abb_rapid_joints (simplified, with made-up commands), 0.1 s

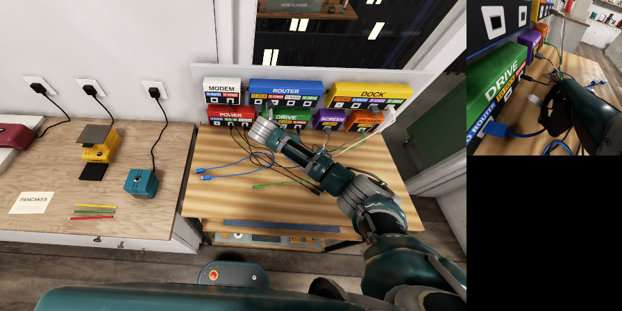R joints 44 26 -63 83 10 -107 145, 585 -187 37, 37 -6 -93, -9 -100 3, 0, tips 17 40 106, 19 55 108, 7 45 63, -10 43 56, -22 42 51. Torso joints 757. Base. Head 3 57. Camera 123 0 665, 54 3 -84, 5 -100 0
MoveAbsJ [43.9,25.9,-63.4,83.5,9.7,-107.1,145.4], v10, fine, tool0;
g_MoveTo 0.0;
Set_thumb [17.4,40.2,106.0];
Set_index [18.6,55.3,108.1];
Set_middle [6.5,44.9,62.9];
Set_ring [-9.8,42.6,55.9];
Set_little [-21.8,41.8,50.9];
Set_torso [757.3];
Set_base [0.0,0.0,0.0];
Set_head [2.9,57.3];

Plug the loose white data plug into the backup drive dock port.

Set_thumb [18.6,47.2,102.0];
Set_index [20.3,47.8,103.3];
Set_middle [6.5,44.8,63.0];
Set_ring [-10.7,42.4,56.0];
Set_little [-21.3,41.3,51.2];
Set_base [0.0,-0.2,0.0];
Set_head [2.8,57.3];
